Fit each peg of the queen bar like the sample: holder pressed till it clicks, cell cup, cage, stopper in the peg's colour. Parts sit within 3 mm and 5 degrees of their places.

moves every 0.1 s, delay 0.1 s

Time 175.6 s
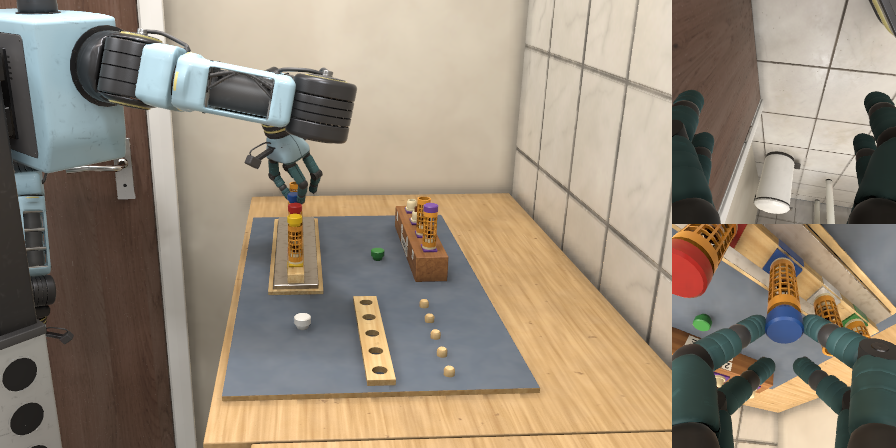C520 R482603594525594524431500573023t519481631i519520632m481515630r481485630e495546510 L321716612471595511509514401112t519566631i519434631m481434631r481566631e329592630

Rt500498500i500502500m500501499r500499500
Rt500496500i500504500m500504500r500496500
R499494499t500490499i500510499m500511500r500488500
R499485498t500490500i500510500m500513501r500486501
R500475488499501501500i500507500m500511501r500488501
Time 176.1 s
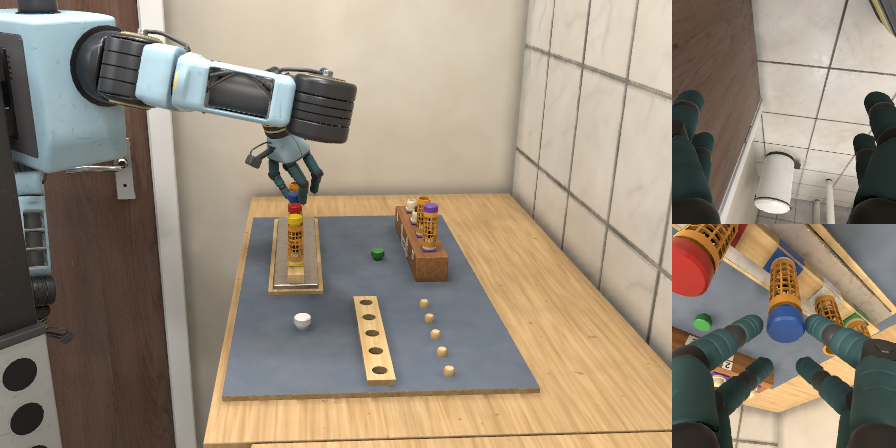C520 R482602594525594524431500573033t519476631i519524631m481519630r481481630e495546510 L321716612471595511509514401112t519566631i519434631m481434631r481566631e329592630

R502469473498503503500t500497500i500503500m500507501
R504474456497505504500
R506485444496506505500m500502500
R507497436495507506500
R507505434494508507500m500501500
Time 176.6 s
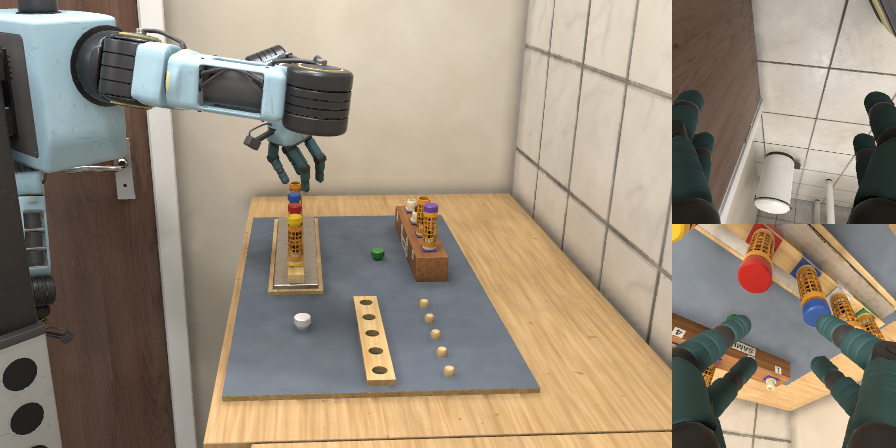C520 R483593585523595521434499575046t519469631i519531631m481530631r481470631e493540498 L321716612471595511509514401112t519566631i519434631m481434631r481566631e329592630

R507509433494508507500
R506511434494508506500
R506512434495508506500
R506513434495508507500e455482452
R506516434495508507500
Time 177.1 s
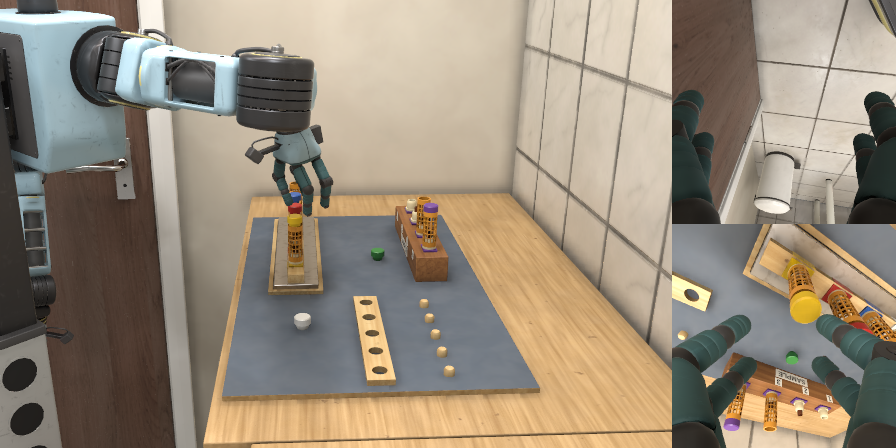C520 R487596554515598511444499583046t519469631i519531631m481531631r481470631e480533472 L321716612471595511509514401112t519566631i519434631m481434631r481566631e329592630

R506519435495508507500
R506525438496507507500
R506531442496507507500
R505539449496507506500
R504546459496507505500e496498498
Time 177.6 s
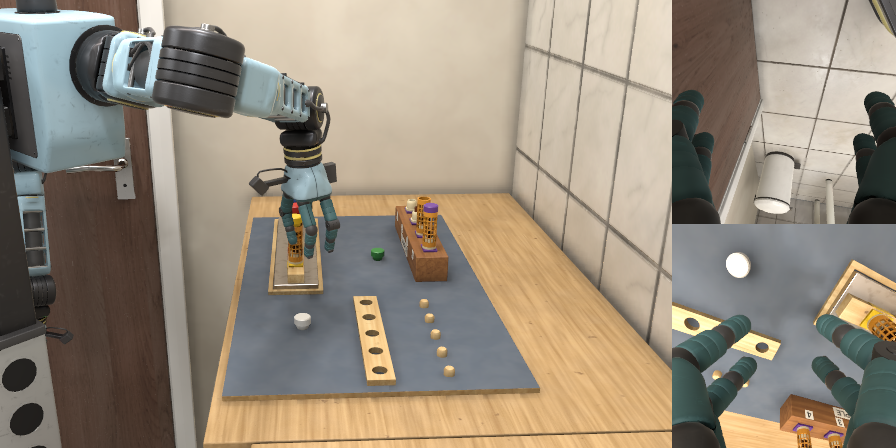C520 R490605526505600504453499588046t519469631i519531631m481531631r481470631e461525457 L321716612471595511509514401112t519566631i519434631m481434631r481566631e329592630

R503546471497505504500
R501540483
R500527492
hold
R498504500
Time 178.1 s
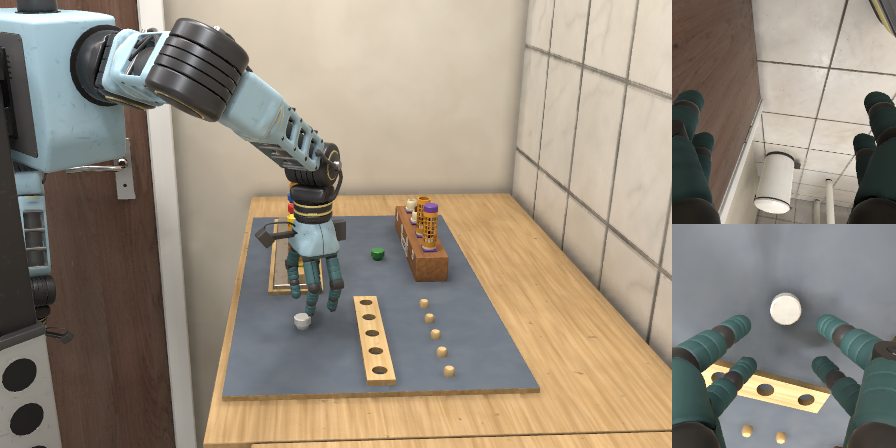C520 R492623514500600500459499591046t519469631i519531631m481531631r481470631e462525458 L321716612471595511509514401112t519566631i519434631m481434631r481566631e329592630

hold
hold
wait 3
R500499501
hold
hold
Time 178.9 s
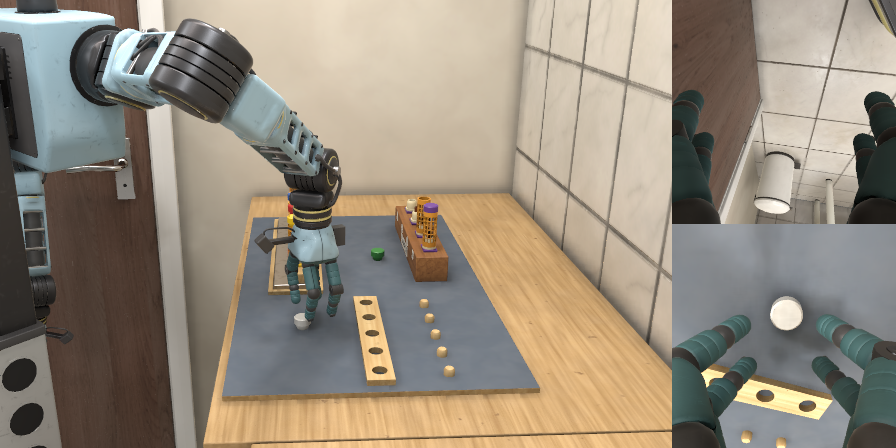C520 R491625514500600500459500591046t519469631i519531631m481531631r481470631e463526458 L321716612471595511509514401112t519566631i519434631m481434631r481566631e329592630

R499499501
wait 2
R499510501500501500500t500506500i500494500m500494500r500506500
R498520501t500512500i500488500m500488500r500512500
R498520501t500512500i500488500m500488500
R499513501t500504499i500494499m500494499r500506499
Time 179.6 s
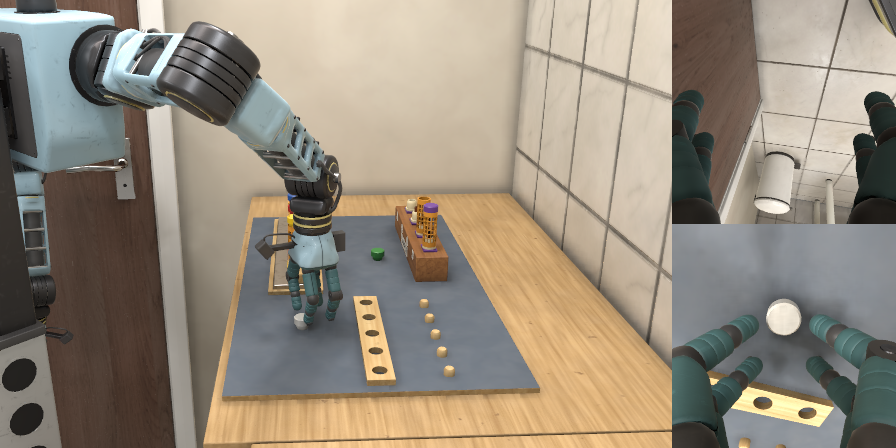C520 R491629515500600500460500592031t519477631i519524631m481523631r481477631e465527459 L321716612471595511509514401112t519566631i519434631m481434631r481566631e329592630

R499505500t500503500i500496500m500496500r500504500
Rt500504499i500495499m500496499r500504499
Rt500507498i500491497m500492497r500508497
R499498500t500509497i500486495m500488496r500511496
R499489500
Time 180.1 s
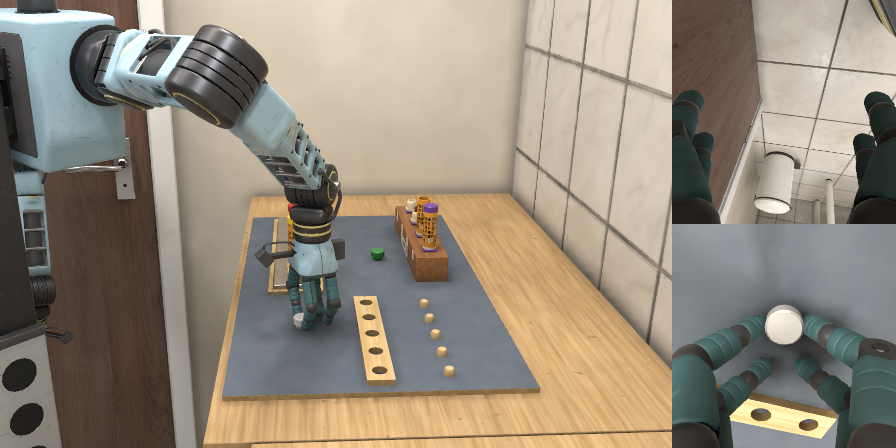C520 R491631515500600500460500592022t519481631i519520631m481514629r481486629e467528460 L321716612471595511509514401112t519566631i519434631m481434631r481566631e329592630

R499476502t500509497i500486495r500506498
R498459506e481493489
R498446513t500508498i500487496r500501500e482495491
R497441524t500507498i500488496m500501500r500499500e489500493
R496442536t500506498i500490497m500502501r500498501
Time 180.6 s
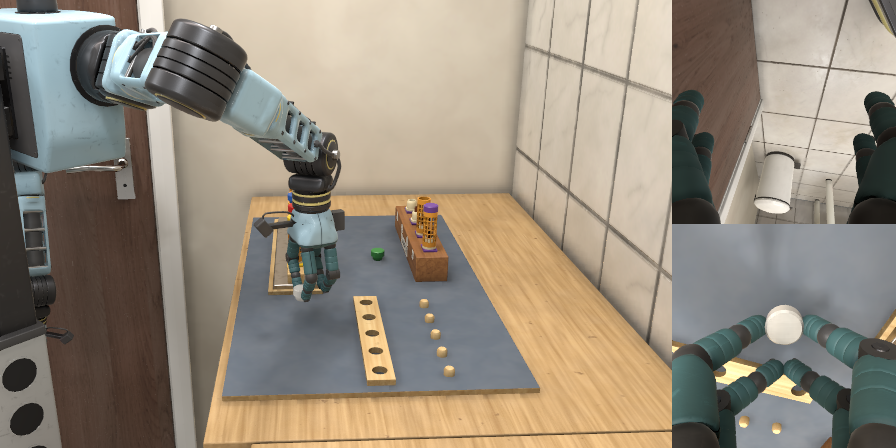C520 R491616517500600500460500592021t519482631i519519631m481507627r481492627e462525457 L321716612471595511509514401112t519566631i519434631m481434631r481566631e329592630

R495450547t500505499i500491498m500504502r500496502
R495459556i500492498m500504502
R495468563
R494476567t500504499i500493498m500503501r500497501
R494482570t500503499i500495498m500504501r500496501
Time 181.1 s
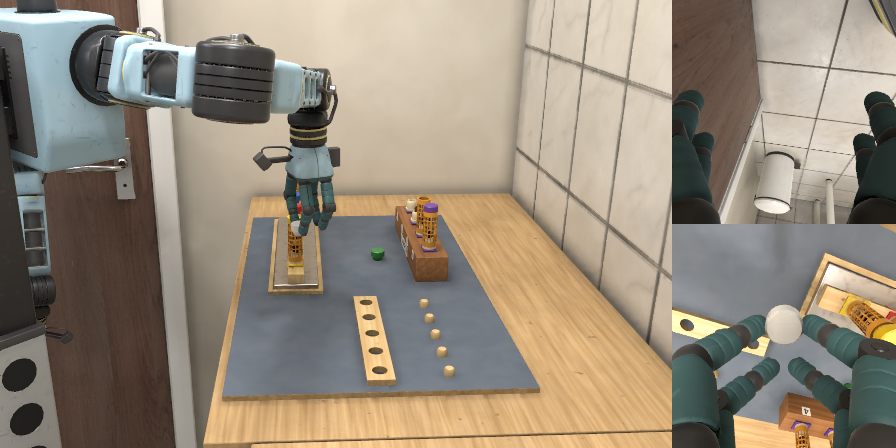C520 R489599536500600500460500592022t519481631i519520631m481511629r481489629e471529463 L321716612471595511509514401112t519566631i519434631m481434631r481566631e329592630

R493488571i500496499m500504501
R493492571r500497501
R492494571t500505499i500492498m500499500r500501500
R492496571t500508497i500487495m500493497r500507497
R492496571t500509497i500485495m500491497r500509497e519508571
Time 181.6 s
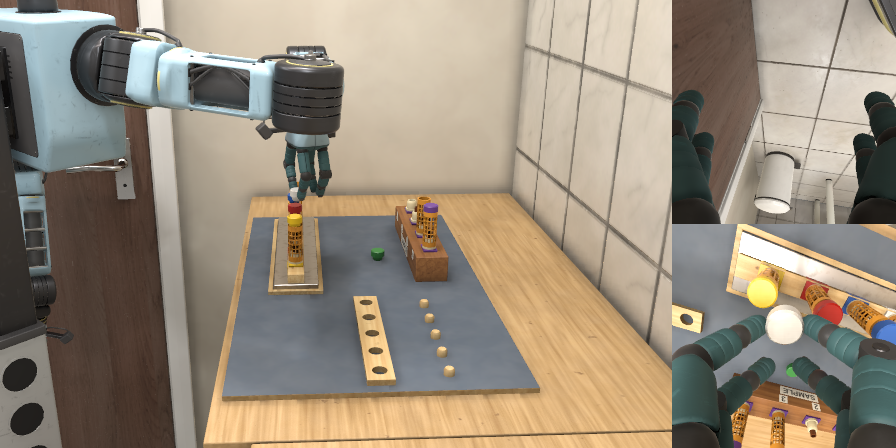C520 R487593566499600499460501592023t519481631i519520631m481515630r481485630e491538490 L321716612471595511509514401112t519566631i519434631m481434631r481566631e329592630

R493497571t500507498i500488496m500495498r500505498
R494498570t500506498i500489497m500500499r500500501
R494504568t500504499i500492498m500504502r500496502
R494510562t500503499i500493498m500505502r500495502
R495518546i500494498m500505502r500495501
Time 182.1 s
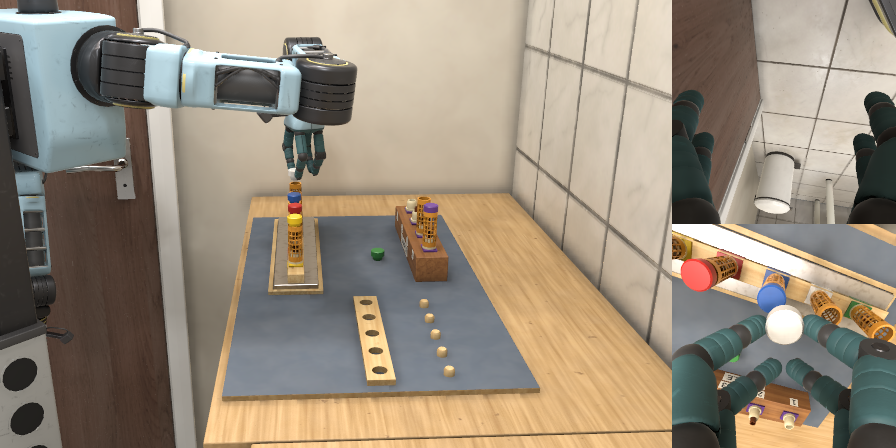C520 R483593600499600499460501592022t519482631i519520631m481510628r481490629e496541522 L321716612471595511509514401112t519566631i519434631m481434631r481566631e329592630

R497521527t500502500i500495499m500505501r500495501
R499517511t500503499i500494498m500502500r500498500
Rt500506498i500490497m500497499r500503499
Rt500509497i500486495m500492497r500508497
Rt500509497
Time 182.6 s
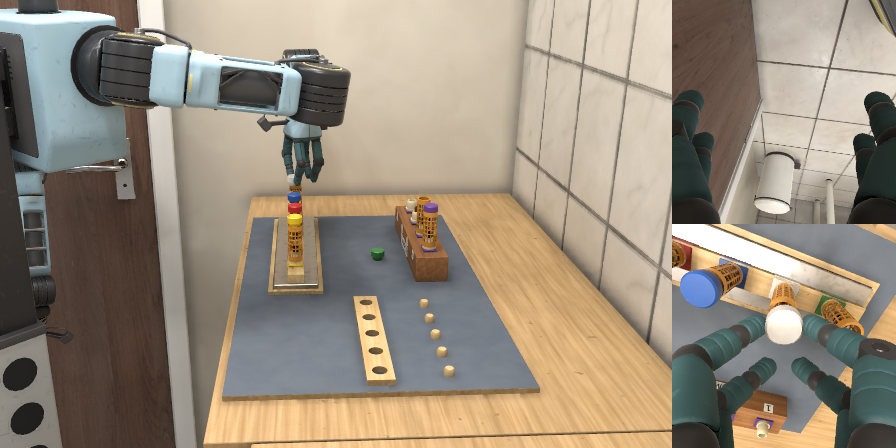C520 R482599610500600500460500592022t519481631i519520631m481513629r481487629e493545534 L321716612471595511509514401112t519566631i519434631m481434631r481566631e329592630

Rt500509497i500485495m500494498r500506498
Rt500508498i500487496m500498500r500502500
Rt500507498i500488496m500501500r500499500
R500499498t500506498i500491497m500503501r500497501
Rt500505499i500493498m500505502r500495502
R500499498t500504499i500494498m500505502r500495502
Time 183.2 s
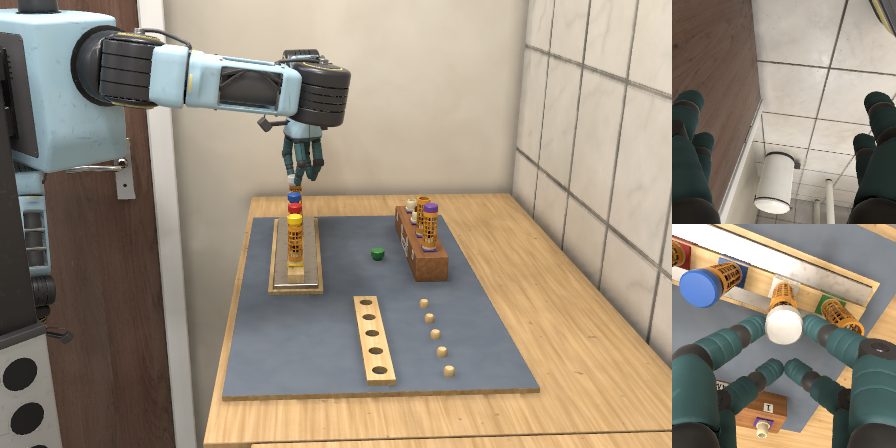C520 R482600610500600500460500592022t519481631i519519631m481508628r481491628e493545534 L321716612471595511509514401112t519566631i519434631m481434631r481566631e329592630

hold
hold
R500505499i500493498
R500511499t500506498i500491497m500498499r500502499
R500513499i500490497m500497499r500503499
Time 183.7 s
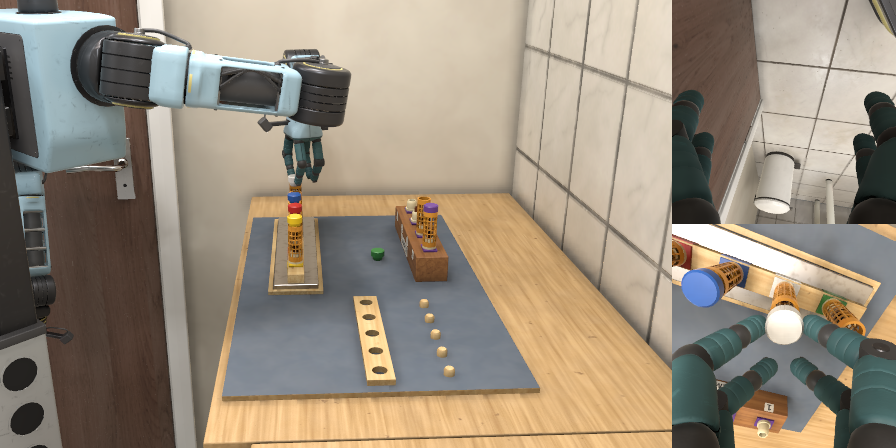C520 R482599610500600500460500592022t519481631i519520631m481513629r481487629e493545534 L321716612471595511509514401112t519566631i519434631m481434631r481566631e329592630

R500511499t500507498i500489497
R500507499i500488496m500497499r500504499
R500505499r500502499
Rt500506499i500490497m500501500r500499500
Rt500505499i500492498m500503501r500497501
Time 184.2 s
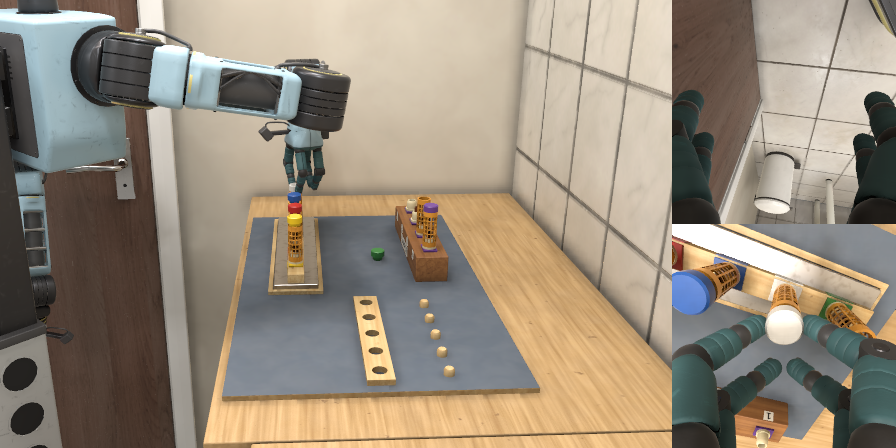C520 R483604610500600500460500592022t519482631i519519631m481510628r481490628e493546534 L321716612471595511509514401112t519566631i519434631m481434631r481566631e329592630

R499500499t500504499i500494498m500504501r500496501
Rt500503499i500495499m500504502r500496502
Rm500504501r500496501
Rt500502500i500497500m500502501r500498501
Rt500501500i500499500m500499500r500501500
R500499499t500499500i500501500m500499499r500501499
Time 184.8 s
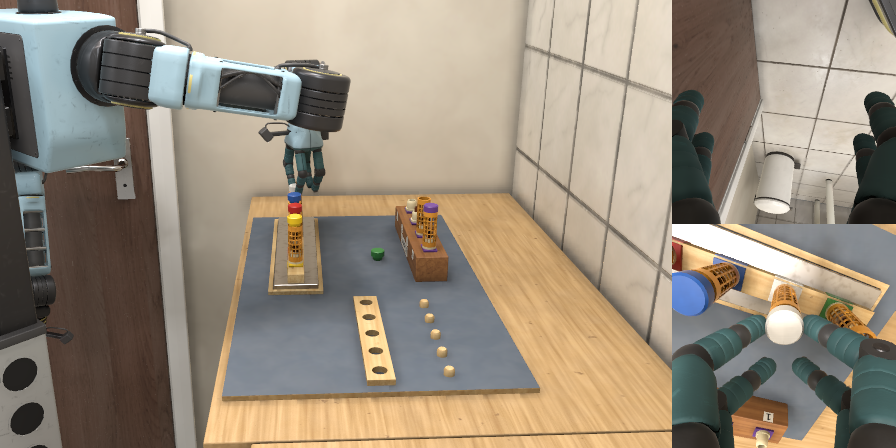C520 R483604610500600500460500592024t519481631i519521631m481514630r481486630e493547534 L321716612471595511509514401112t519566631i519434631m481434631r481566631e329592630

Rt500497499i500503499m500501499r500499499
R500497499t500495500i500505500m500504500r500496500
R500489499t500488500i500512500m500515501r500485501
R503480496501501500500t500491500i500508500m500515501r500485501
R517475488501504498500m500512501r500488501
R533478479501507497500
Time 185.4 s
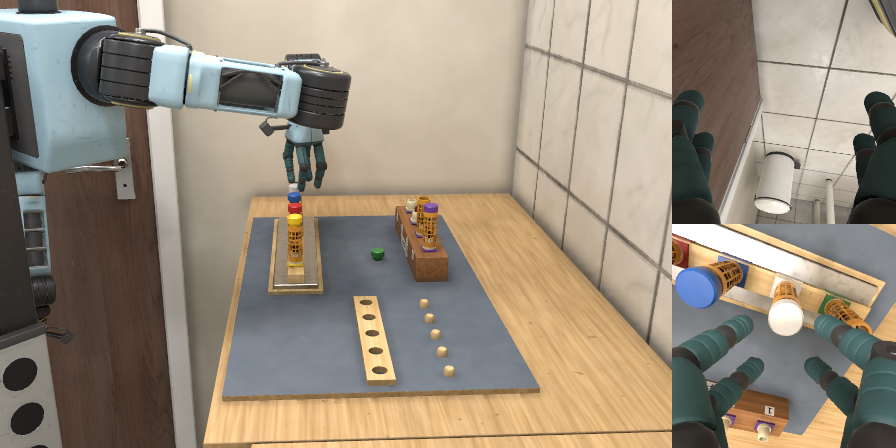C520 R483600609500600500460500592044t519470631i519530631m481526630r481474630e493546533 L321716612471595511509514401112t519566631i519434631m481434631r481566631e329592630

R546492471501510495500m500503501e506492471
R552506468502511495500e505495467
R553518467502512494500
R553524467501512494500r500499500
R550529468501512494500
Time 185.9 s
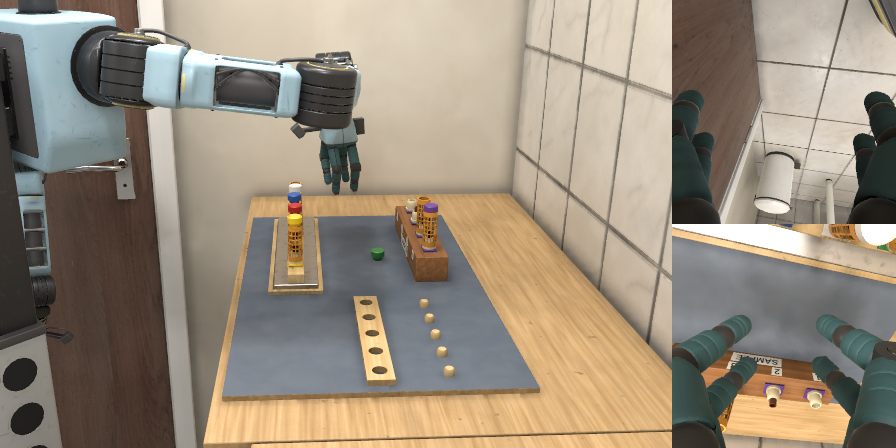C520 R504600598507600502475499597046t519469631i519531631m481531631r481470631e495543521 L321716612471595511509514401112t519566631i519434631m481434631r481566631e329592630

R548534469501512493500
R541541473501512493500
R533545478500511494500
R521542486500508496500
R510533492
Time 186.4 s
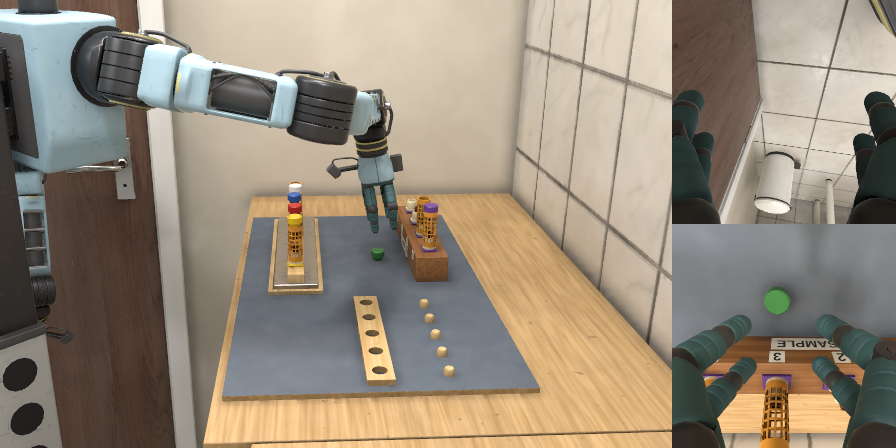C520 R523617586515599501492500600046t519469631i519531631m481531631r481469631e495547513 L321716612471595511509514401112t519566631i519434631m481434631r481566631e329592630

R502520497
R500509499
hold
hold
hold
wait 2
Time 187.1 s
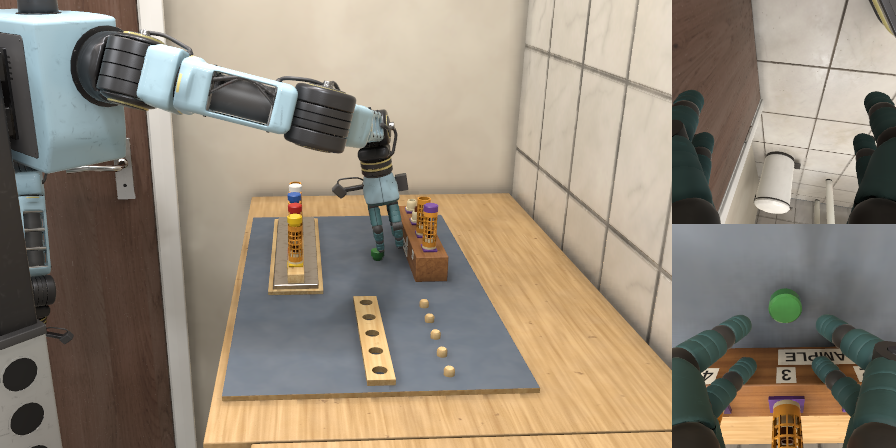C520 R525624585517599501494500600046t519469631i519531631m481531631r481469631e494550513 L321716612471595511509514401112t519566631i519434631m481434631r481566631e329592630

R498499500
hold
R498499500
hold
R499499500
hold
R499501500t500506500i500494500m500494500r500505500
R499510500t500512500i500488500m500488500r500511500
R498519500500499499500t500512500i500488500m500488500r500511500e499504505
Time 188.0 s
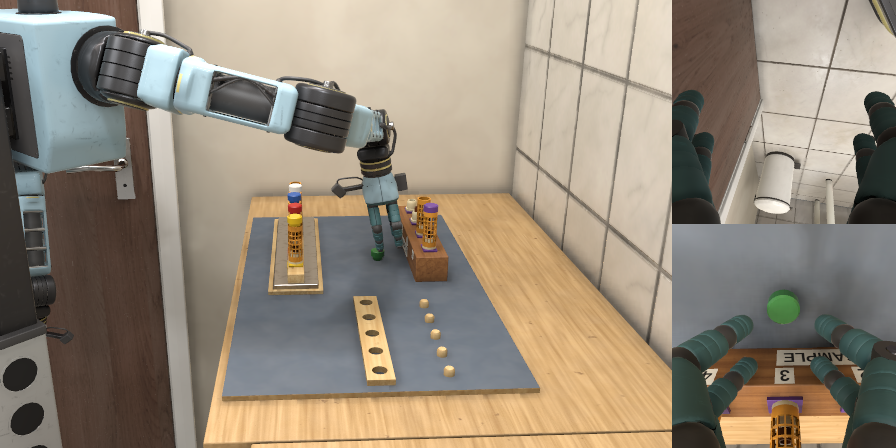C520 R525624586517599501494500600040t519472631i519528631m481528631r481471631e494550514 L321716612471595511509514401112t519566631i519434631m481434631r481566631e329592630

R498519499t500502500i500496499m500496499r500504500
R499512499t500505498i500491497m500491497r500509498
Rt500502500i500498500m500498500r500501500
Rt500506499i500493499m500494499r500505499
Rt500508498i500489497m500491498r500508498
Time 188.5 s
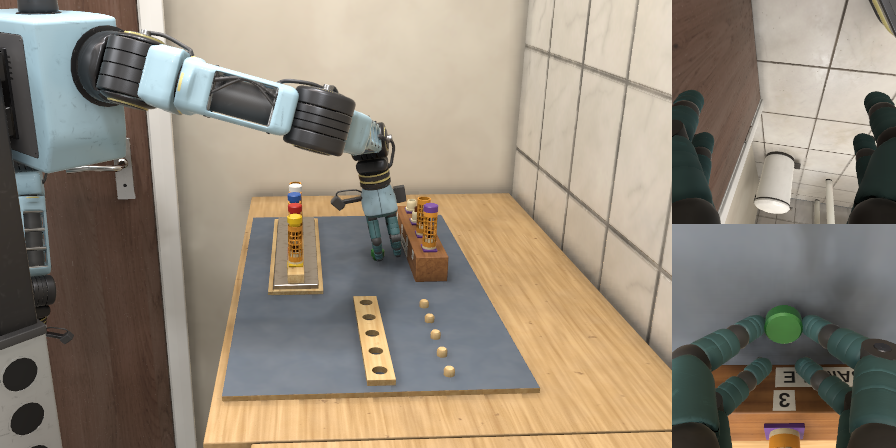C520 R524630586518598501493500600024t519480631i519520631m481517630r481482630e494551515 L321716612471595511509514401112t519566631i519434631m481434631r481566631e329592630

R499498500t500509497i500486495m500489496r500510497
R498491501t500509497i500485495m500491497r500508497
R494483504500498500500
R485475514500494500500
R474471524500491500500t500508498i500487496m500501500r500500501
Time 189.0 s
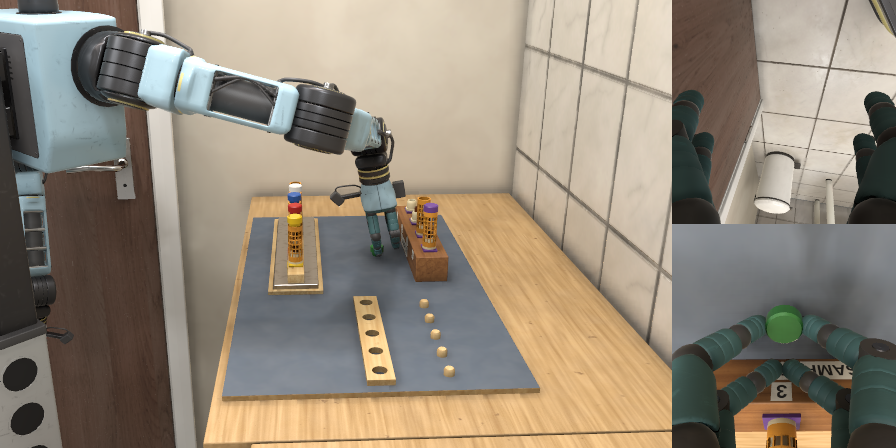C520 R524627586518598501492500600021t519482631i519519631m481506627r481491627e494551515 L321716612471595511509514401112t519566631i519434631m481434631r481566631e329592630

R465470533500488500500t500507498i500489497m500502501r500499501
R461470536500487500500t500506498i500490497m500503501r500498501
R460471538500486500500t500505499i500491498m500504502r500496501
R460471538500486500500t500504499i500493498m500505502r500495502e499493529
R459471538500486500500e498491531
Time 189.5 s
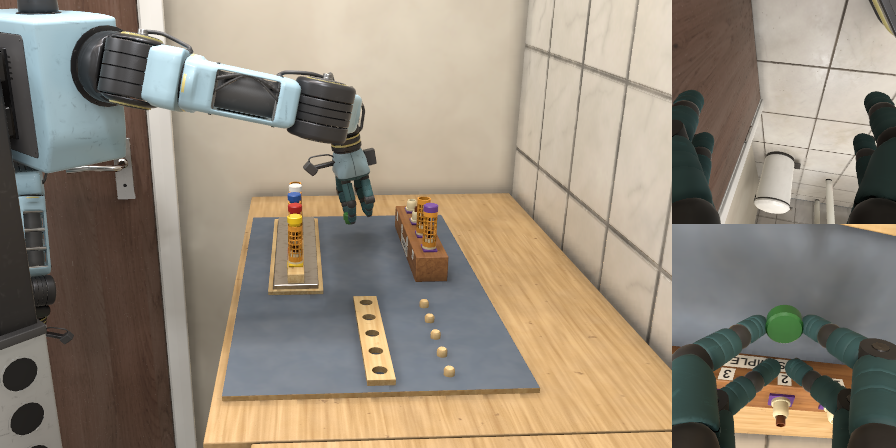C520 R509614601517598505474500597022t519481631i519520631m481509628r481489628e494548521 L321716612471595511509514401112t519566631i519434631m481434631r481566631e329592630

R459471538500486500500t500504499i500494498m500503501r500497501
R459471538500486500500i500493498m500501500r500499500
R459472538500486501500t500505499i500491498m500499500r500501500
R460473537500486501500t500506499i500489497m500497499r500503499
R462477534500487501500t500507498i500488496m500496498r500504498
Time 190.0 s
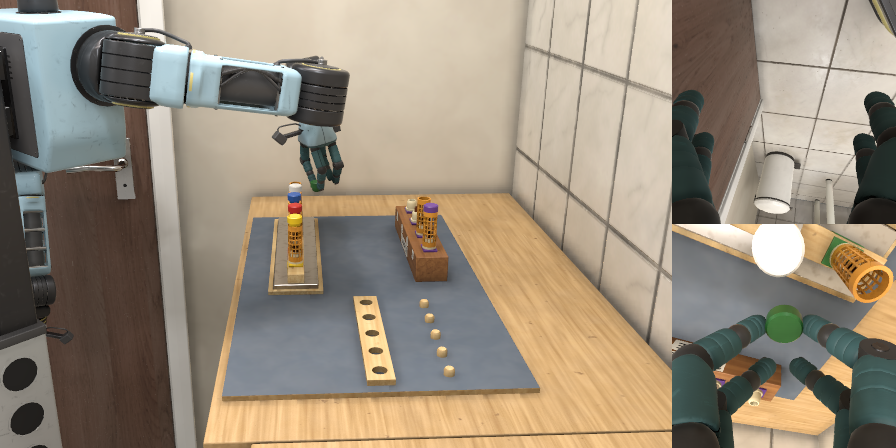C520 R491602617516598508454501589022t519481631i519519631m481512629r481486630e493545535 L321716612471595511509514401112t519566631i519434631m481434631r481566631e329592630

R470487527501490500500t500506498i500491497m500499499r500501499
R479498518501494500500t500505499i500493498m500502501r500498501
R489503509t500504499i500494498m500504501r500496501
Rt500503499i500495498m500504501r500496501
Rt500503499m500504501r500496501
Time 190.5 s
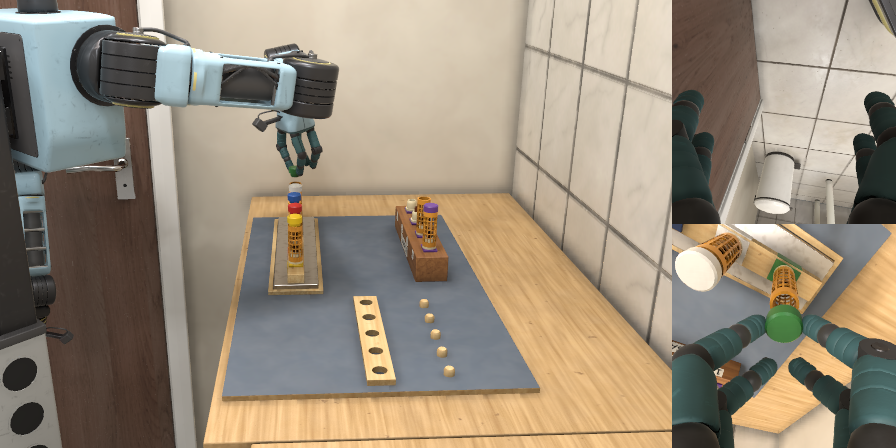C520 R480598627515598510445500583022t519481631i519520631m481512629r481486629e488544546 L321716612471595511509514401112t519566631i519434631m481434631r481566631e329592630

Ri500495499
Rt500505498i500490497m500497499r500503499
Rt500509497i500486495m500492497r500508497
Ri500485495m500491497r500509497
Ri500485495
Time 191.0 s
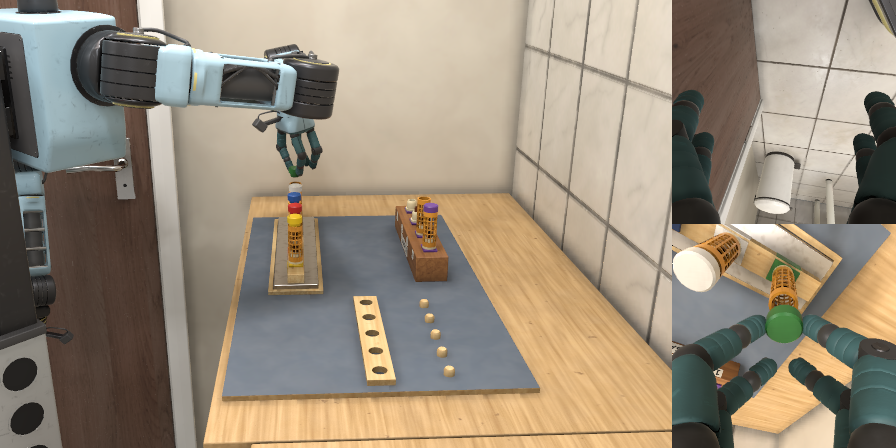C520 R480599627515598510445500583022t519481631i519519631m481510628r481488628e488544546 L321716612471595511509514401112t519566631i519434631m481434631r481566631e329592630

R501499498i500486495m500497499r500503499
Rt500507498i500489496m500502501r500498501
Rt500505499i500491498m500504502r500496502
Rt500504499i500493498m500506502r500494502
Rt500503499i500494498m500506502r500494502
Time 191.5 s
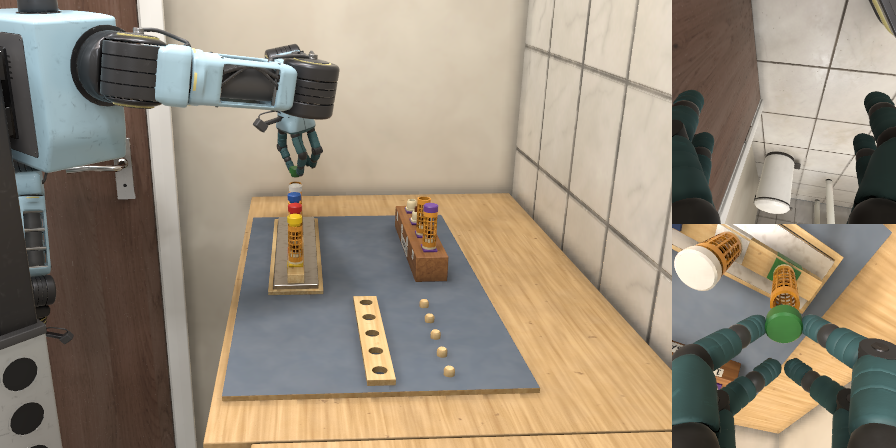C520 R481598627515598510445500583022t519481631i519519631m481508628r481490628e488544546 L321716612471595511509514401112t519566631i519434631m481434631r481566631e329592630

Ri500495498r500495501
R499503499
R499508499t500507498i500490497m500497499r500503499
R498512499t500509497i500485495m500492497r500508497
R499511499t500509497r500508497e499501502
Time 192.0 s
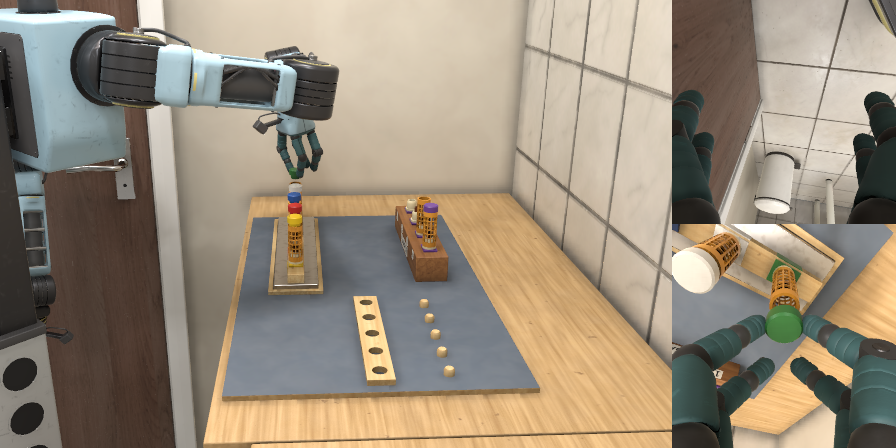C520 R481600627515598510445500583022t519481631i519519631m481512629r481486629e488545546 L321716612471595511509514401112t519566631i519434631m481434631r481566631e329592630

R499508499i500485495r500506498
R500505499t500508498i500486496m500499500r500502500
R499504498t500507498i500489496m500502501r500498501
Rt500505499i500491498m500504502r500496502
Rt500504499i500493498m500505502r500494502
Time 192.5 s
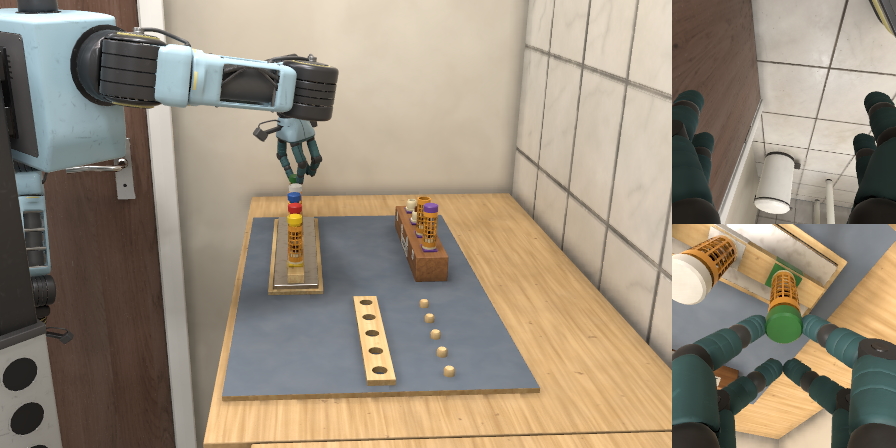C520 R481603627515598510445500583022t519481631i519519631m481507628r481491628e488545546 L321716612471595511509514401112t519566631i519434631m481434631r481566631e329592630

R500500499i500494499m500505502r500494502
Rt500503499i500495498m500505501
Ri500495499m500504501r500497501
Ri500494498m500501500r500499500
Rt500505499i500490497m500497499r500503499
Rt500509498i500485495m500492497r500508497
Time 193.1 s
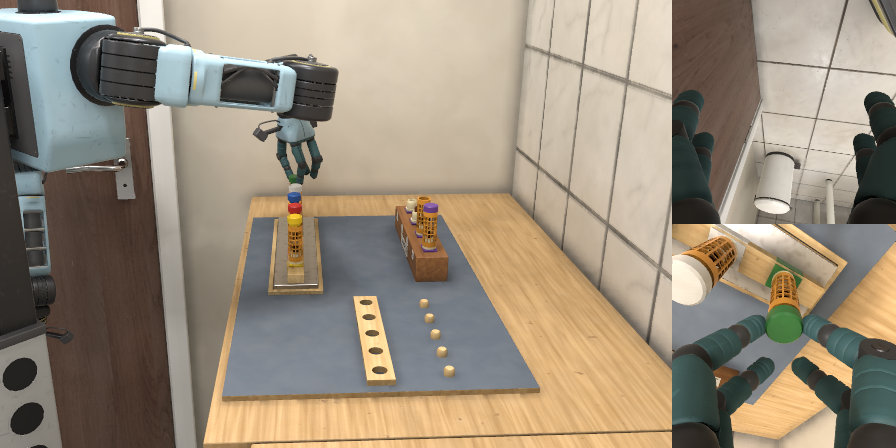C520 R481603627515598510445500583023t519481631i519520631m481514630r481484630e488545546 L321716612471595511509514401112t519566631i519434631m481434631r481566631e329592630

Rt500508498i500487496r500507498
Rt500503499i500495499m500499500r500501500
R500499499t500499500i500501500m500506502r500494502
Rt500497500i500503500m500509502r500491502
R500498499t500495500i500505500m500509501r500491501
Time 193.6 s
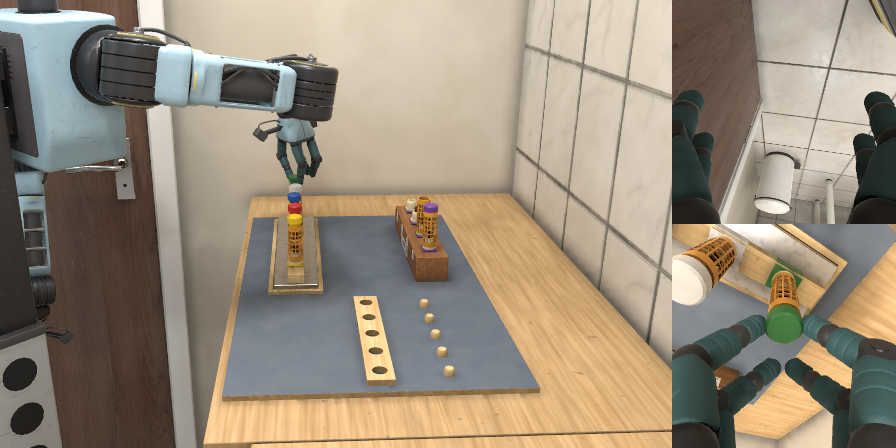C520 R481603627515598510445500583022t519481631i519520631m481508628r481490628e488545546 L321716612471595511509514401112t519566631i519434631m481434631r481566631e329592630

R499491499t500492500i500507500m500512501r500490501
R499483499t500495500i500505500m500510501r500492501
R499482499m500508501r500494501
hold
hold
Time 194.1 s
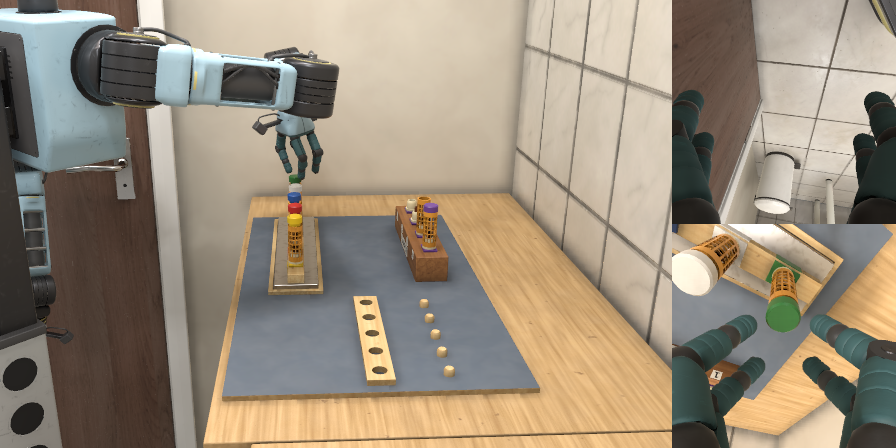C520 R480600627515598510445500583037t519473631i519527631m481523630r481477631e488544546 L321716612471595511509514401112t519566631i519434631m481434631r481566631e329592630

hold
Rr500499500
Rt500504500i500496500m500497500r500503500
R500498498t500505500i500494500m500496500r500505500
R500497498t500505500m500496500
R501496498499500500500t500505500i500494500m500496500r500505500
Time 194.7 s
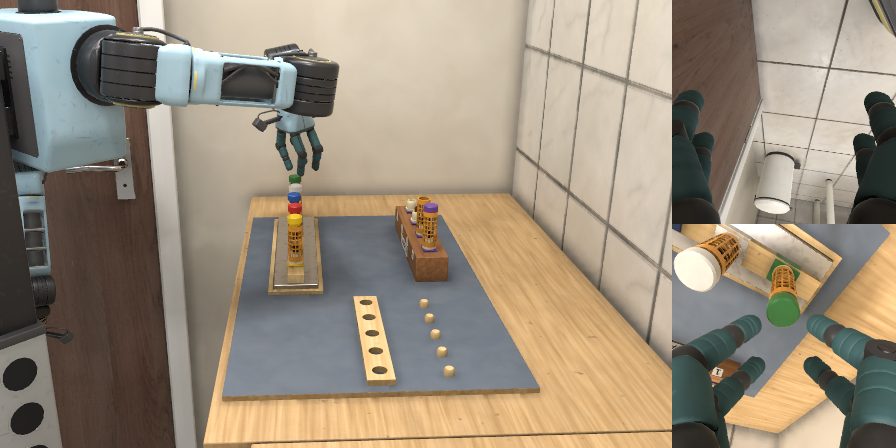C520 R481598627515598510445500583030t519477631i519523631m481523631r481477631e488543546 L321716612471595511509514401112t519566631i519434631m481434631r481566631e329592630

Rt500505500i500494500m500496500r500505500
Rt500505500i500494500m500496500r500505500
Rt500505500i500494500m500496501r500505500
Rt500505500i500494500m500496501r500505500
Rt500505500i500494500m500496500r500505500
